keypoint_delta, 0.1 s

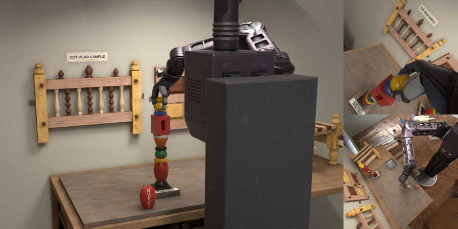R -41 274 1624, 0 100 0, -58 0 82, 35, tips 13 18 104, 20 65 105, 5 65 105, -8 36 47, -19 35 42. Base. Camera 631, 0 19 98, 100 0 0

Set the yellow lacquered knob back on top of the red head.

R500500502474499505526500494t502519495i498491499m501489497r500500500l500500500 B500500500
